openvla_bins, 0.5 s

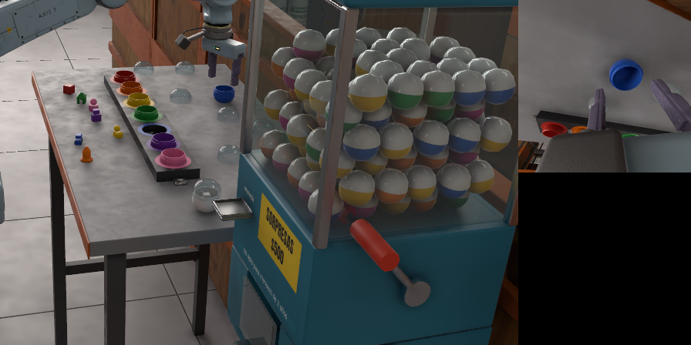R -106 -234 1949, -9 90 43, 76 34 -55, 60. Base. Camera 703, 8 -90 -43

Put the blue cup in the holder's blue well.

131 128 127 128 129 129 212 128 128 128
